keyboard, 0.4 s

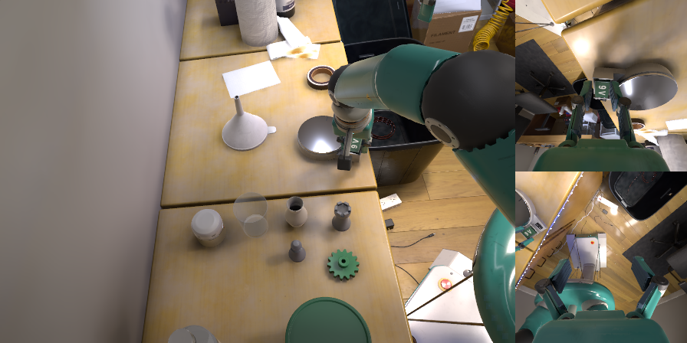R 308 511 732, 0 100 0, 69 0 72, 96. L 126 691 533, 14 97 22, -94 6 33, 30. Camera 735, -10 82 57, 99 13 0

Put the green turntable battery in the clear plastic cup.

L> f6
